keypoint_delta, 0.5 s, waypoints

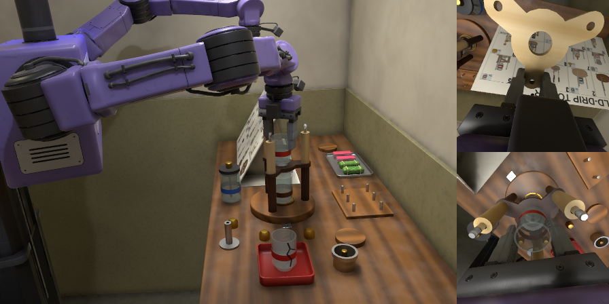R 111 350 957, 1 100 2, 86 1 -52, 52. L 57 229 1233, 0 100 0, 1 0 100, 29. Camera 541, -2 36 93, 100 7 0

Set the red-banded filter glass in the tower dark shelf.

R503509504502501493492500499 L500499500500500485500500513
